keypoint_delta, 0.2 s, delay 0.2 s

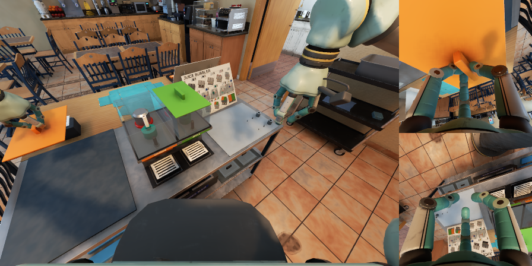R 250 253 310, 0 100 0, -96 0 29, 27, tips 0 -22 146, 19 10 146, -18 11 146. L -614 342 375, -19 94 29, -84 0 -55, 7, tips 0 16 146, 5 -8 143, -6 -8 143. Base. Camera 618, 0 72 69, 100 0 0

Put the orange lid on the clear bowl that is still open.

R500500500505500498496500501t500500500i500500500m500500500 L588437526493501496506501505t500474485i478518480m522517480 B500500500
